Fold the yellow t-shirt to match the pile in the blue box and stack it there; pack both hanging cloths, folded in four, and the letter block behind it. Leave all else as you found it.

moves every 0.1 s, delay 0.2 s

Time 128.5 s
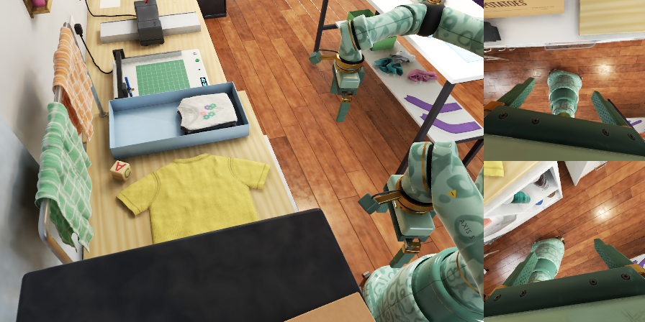C550 R568667443500600501503499600110e628622482 L574661336500600500502500600110e596609266

hold
R496496497499499505500 L496498501500500503500
R490490492498496512500 L489496502500500507500
R486485489498495516500 L485495504500500509500
R485484488497494518500 L484494504501500510500
R485484488497494518500 L484494503501500511500
R485484488497495518500 L484495503500500511500
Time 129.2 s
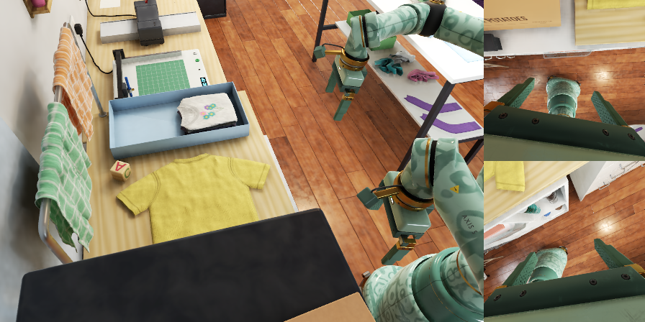C550 R563663439482598498497502600110e630623483 L569659337490600500502500600110e596609267

R485484488497495518500 L484495504500500510500
R485483488497494518500 L484494504500500510500
R485483488497494518500 L484494504501500510500
R486483488497494518500 L484494504501500510500
R486482488497495517500 L484494503500500511500
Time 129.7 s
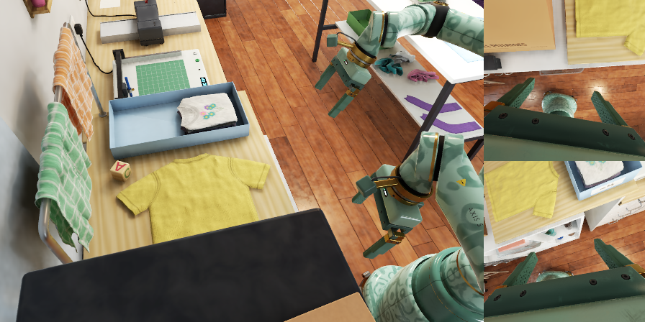C550 R554653432448585488484504599110e635626485 L559656339470595501502500600110e595609269

R486482488497495517500 L484493503500501511500
R486482488497494518500 L484493503500501510500
R487482488497494518500 L484494503501500510500e499507502
R487482488497494518500 L484494504501500511500e499507502
R487481488497495518500 L484494504500500511500e499506502
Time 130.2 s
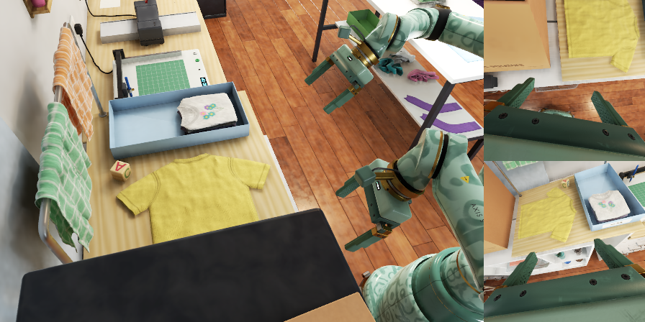C550 R546644425426563477472502596110e638629486 L550653341452588501502500600110e594611270

R491486491497496513500 L489495502500500507500
L495497501500500503500
R500499499500500502500
R501500500 L501500500
hold
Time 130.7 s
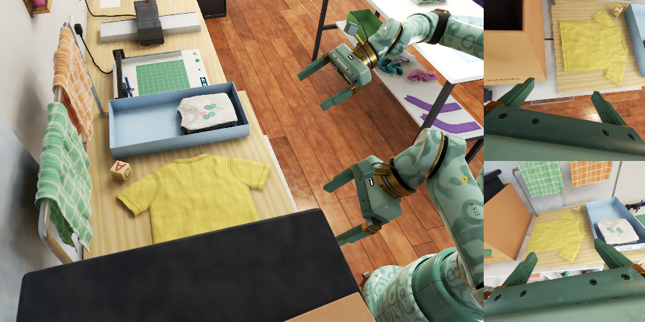C550 R542638422417547470466500594110e639631486 L545651342443582501502500600110e594612271

hold
hold
Le500505500
Le499520503
Le499533507
L500499500e501540509
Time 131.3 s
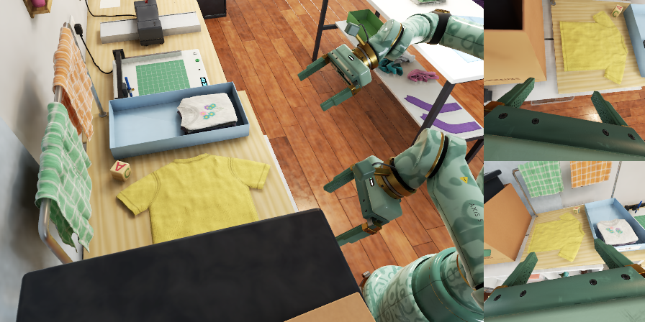C550 R542638422417547471466499594110e639631486 L545651342443582501502500600110e594616271

L500499500500500501500e503542512
Le504541516
L500499500e505538520
Le507538523
Le510537527
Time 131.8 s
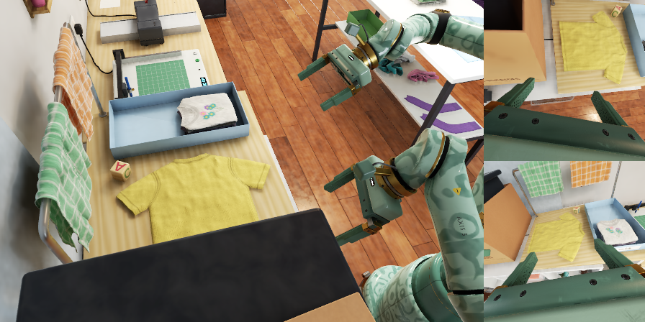C550 R542638422417547471466499594110e639631486 L545651342443582502503500600110e595638279

L500500500e510529524
Le505514513
hold
hold
hold
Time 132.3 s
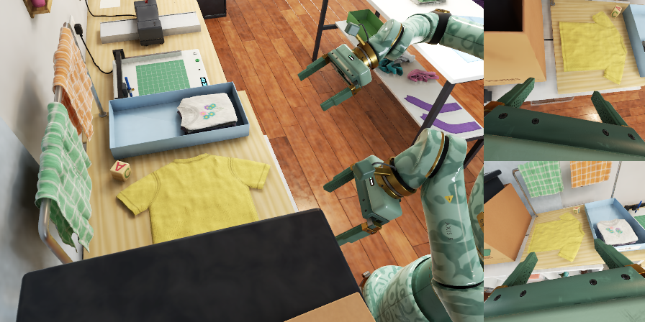C550 R542638422417547471466499594110e639631486 L545651342443582501502500600110e599650288

hold
B501497501
B503491505
B505484510
B507476514
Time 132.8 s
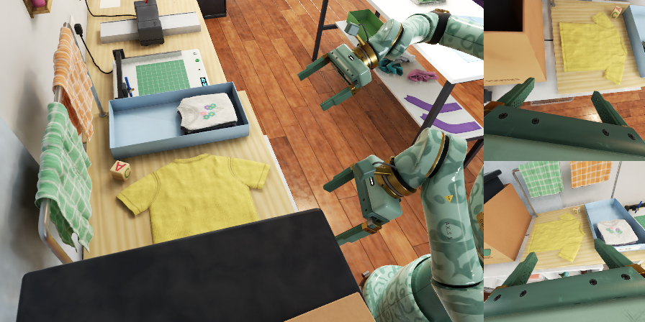C550 R542638422417547470466499594110e639631487 L545651342443582501502500600110e599649288

B510469518
B513462523
B515456527
B517451529
B518446532
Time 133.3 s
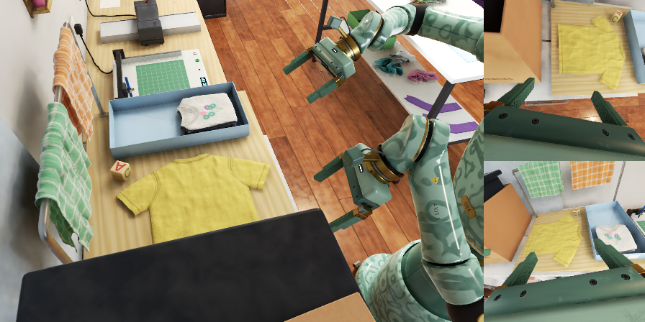C550 R531638430419547464459499591110e622631502 L540651350443582497494500600110e598649301

B520442534
B521439536
B522436538
B523435539
B523435539
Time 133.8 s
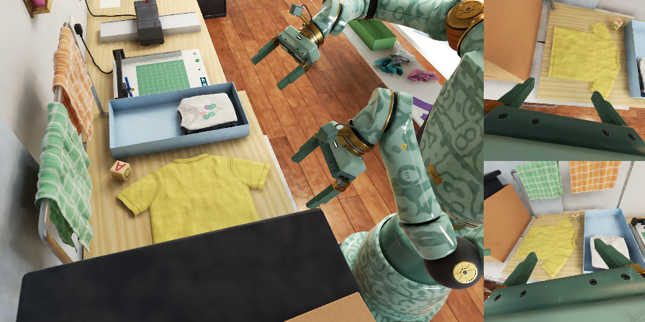C550 R511638441425547453447499585110e591631525 L531651364444582489481500598110e595649323

B522436538
B521438537
B521440536
B519444533
B517448531
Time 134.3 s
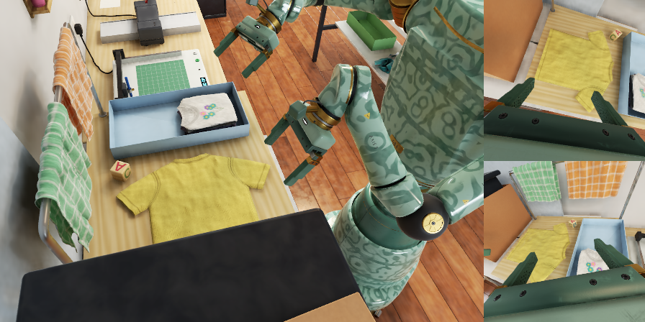C550 R488638450432547443435499576110e555631545 L518651376446582481467500594110e588649345

B516452528
B514459525
B512464521
B509472517
B507479512
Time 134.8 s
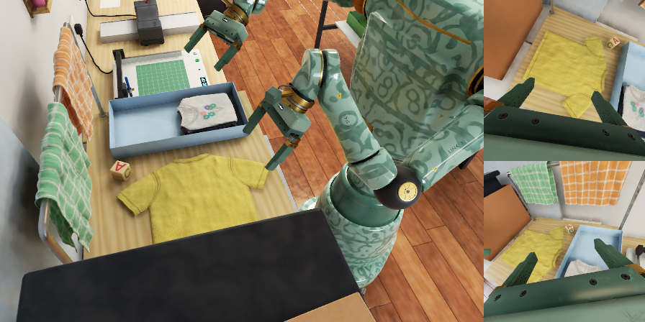C550 R470639455439547436428499569110e528631555 L508651384448582475457500591110e581649360

B504487508
B502494503
B502499501
B505500500
B510499500
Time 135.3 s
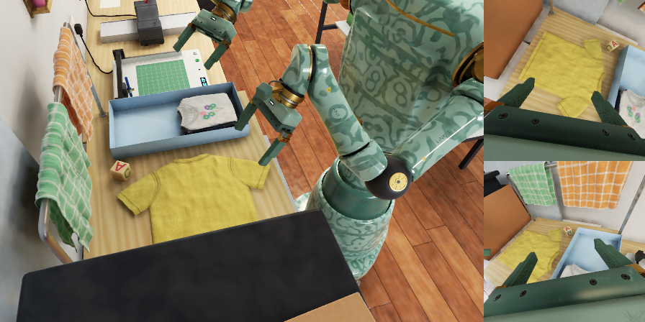C550 R466638456440547435426499567110e521631558 L506651386449582474455500589110e579649364

B514498500
B518497500
B521497500
B523497500
B524497500
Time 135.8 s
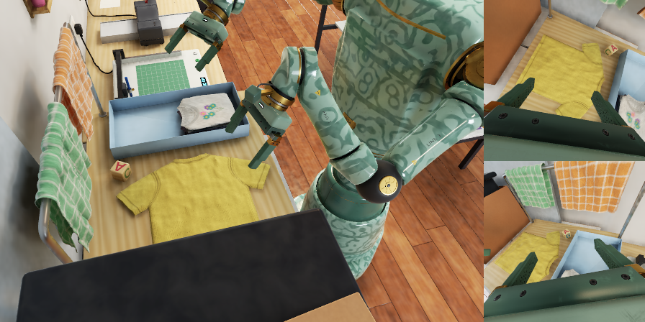C550 R458638453440547435426499567110e513631555 L498651383449582474455500589110e571649361

B525496500
B526496500
B525497500
B524497500
B522497500
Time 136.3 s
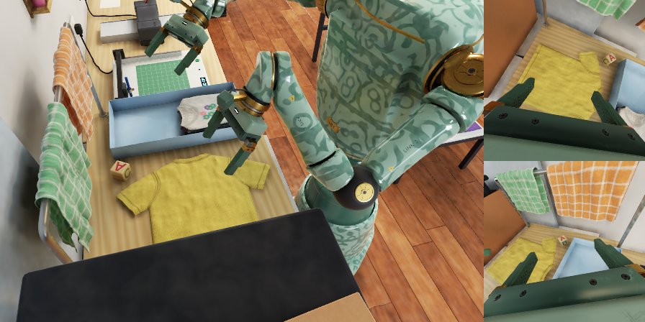C550 R445638448440547435426499567110e500631550 L485651379449582474455500589110e558649357

B519498500
B516498500
B512498500
B508499500
hold
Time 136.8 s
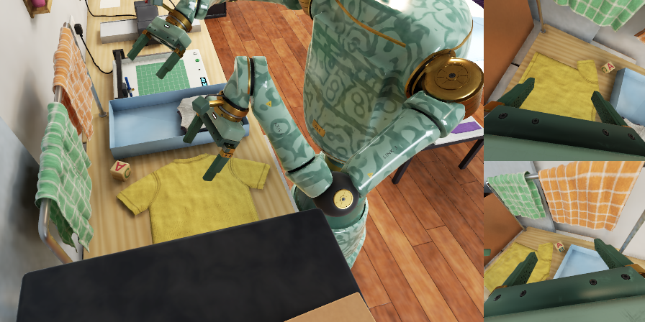C550 R436638445440547435426499567110e492631547 L476651375449582474455500589110e550649354

hold
hold
hold
hold
R502504489502502498495 L498505494500499500495e503499495
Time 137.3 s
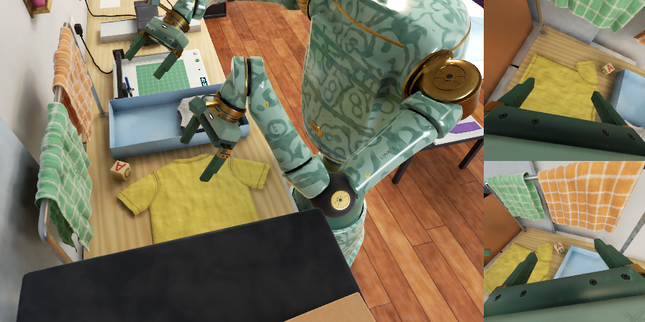C550 R435638445440547435426499567110e490631547 L475651375449582474455500589110e548649353

R504508478503504497490 L497510489500498500490e506498490
R504511473503504496500 L497511486500497500500e506501492
R503512474503504496495 L497511486500497500495
R504512476504504496500 L496511488500498500500
R504511476504504496495 L496511488500498500495
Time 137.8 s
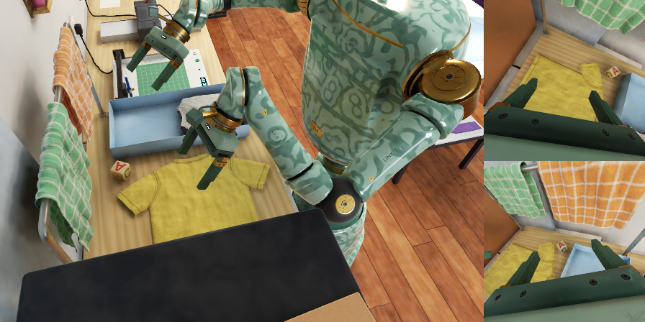C550 R436642435440552440429500571095e485635538 L474655370450582472452501588095e550649350

R503512476503504496500 L497512487500498501500
R502514477503504496495 L497512487500497501495
R502514477504504496500 L497511487500497500500
R503514478504504496495 L496511488500498500495
R503514478503505496500 L496511487500498500500
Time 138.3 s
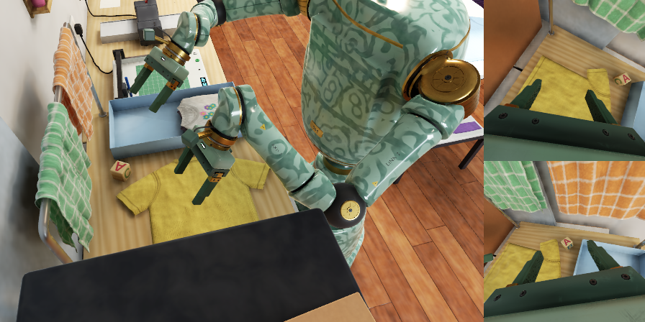C550 R438650421440562449436500577085e479639517 L471662363451582470448500585085e553653349

R502515478503505496495 L497511487500498500495
R501516478503503496500 L497511488500497500500
R501516479503502497495 L496511488500497500495
R501516480502503497500 L496512488500498500500
R500517479502503497495 L497512487500498501495
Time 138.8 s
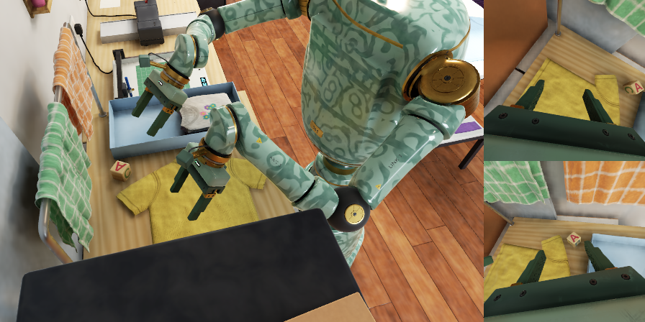C550 R438659409441569458441500581070e478642501 L469669356453582468444500583070e555654348

R499518479502502497500 L497511487500498501500
R500518480502502497495 L497511487500497500495
R499519480502503497500 L496511488500497500500
R498520480501503497495 L496511488500498500495
R498520481501502497500 L497511488500498500500
